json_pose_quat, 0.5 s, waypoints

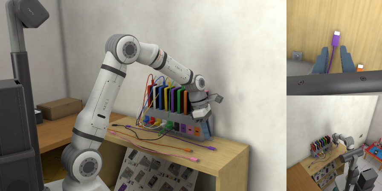R 604 -1 62, 15 -21 -97, -81 -59 0, 22. Camera -184 -921 532, 45 86 -24, 88 -47 -4
{"arm": {"position": [0.604, -0.001, 0.062], "rotation": [0.059, 0.883, -0.451, 0.118], "gripper": 0.022}}

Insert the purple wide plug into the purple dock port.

{"arm": {"position": [0.610, -0.014, 0.054], "rotation": [0.072, 0.816, -0.562, 0.113]}}
